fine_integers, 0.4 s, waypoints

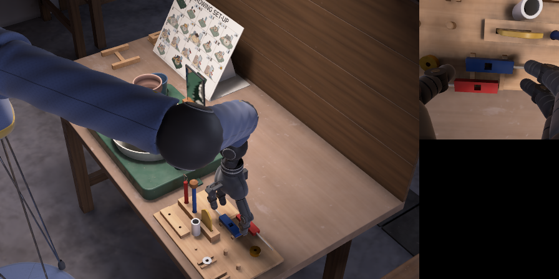R 610 -495 834, 0 0 -100, -2 100 0, 99, tips 0 -62 177, 15 60 178, -15 60 178. Base. Camera -58 -1430 2106, 41 64 -65, 84 -54 0
60973,-49464,83394,347,-31406,-31,9928,0,-6170,17658,1517,6026,17768,-1517,5990,17802,0,0,0

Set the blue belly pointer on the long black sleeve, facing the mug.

61062,-49381,79504,351,-31446,-163,9978,0,-6123,17663,1517,5978,17770,-1517,6010,17802,-2,0,1
